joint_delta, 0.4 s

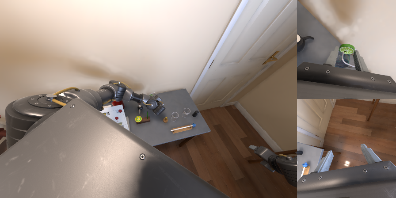R joints 53 67 -74 121 -64 -52 -31, 475 -432 227, 51 -18 -84, -33 -94 0, 81. L joints 48 26 -94 82 -17 -96 -6, 571 289 111, 61 63 -49, 79 -38 49, 43. Torso joints 911. Base. Head 32 54. Camera 112 37 817, 50 30 -81, 52 -85 0

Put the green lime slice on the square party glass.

L500487478469507520515499 B500500500 E500500
